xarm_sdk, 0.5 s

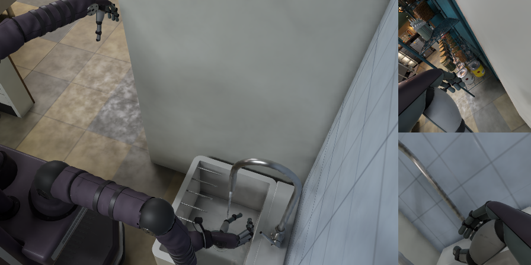R 290 -752 455, 92 -32 -23, -30 -95 13, 24, tips 15 23 140, 21 62 140, 4 61 140, -12 62 136, -28 65 121. L 676 -40 846, 0 0 -100, -100 0 0, 114, tips 15 24 137, 21 -109 141, 4 -109 140, -13 -110 136, -28 -111 118. Camera -293 -803 1755, 55 22 -80, 36 -93 0
right.set_servo_cartesian([290.3, -751.7, 455.0, 151.4, -74.7, 10.4])
right.set_gripper_position(178)
right.move_thumb(15.2, 22.7, 139.8)
right.move_index(20.7, 61.9, 140.5)
right.move_middle(4.1, 61.4, 140.4)
right.move_ring(-12.3, 62.3, 135.6)
right.move_little(-27.7, 64.6, 120.9)
left.set_servo_cartesian([676.0, -40.0, 845.8, 179.9, 0.1, -90.1])
left.set_gripper_position(850)
left.move_thumb(15.0, 24.4, 137.4)
left.move_index(21.0, -109.2, 140.6)
left.move_middle(4.0, -109.3, 140.5)
left.move_ring(-12.5, -110.0, 135.9)
left.move_little(-28.1, -111.1, 118.1)

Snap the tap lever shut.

right.set_servo_cartesian([294.2, -807.1, 456.8, 161.4, -76.1, -1.5])
right.set_gripper_position(181)
right.move_thumb(14.8, 21.9, 139.6)
right.move_middle(4.1, 61.3, 140.7)
right.move_ring(-12.3, 62.1, 135.6)
right.move_little(-27.7, 64.4, 120.8)
left.set_servo_cartesian([675.8, -40.1, 846.0, 180.0, 0.1, -90.1])
